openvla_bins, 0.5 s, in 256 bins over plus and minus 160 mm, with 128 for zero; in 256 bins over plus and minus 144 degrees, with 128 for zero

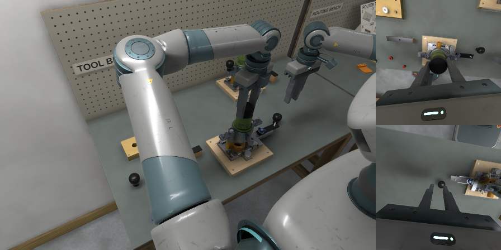R 411 -107 969, 0 70 71, -88 34 -34, 31. L 195 -50 822, 0 70 71, 73 -49 48, 53. Base. Camera 761, 0 -70 -71

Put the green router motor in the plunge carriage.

128 128 128 128 128 128 61 128 131 130 128 128 128 127 128 128 128
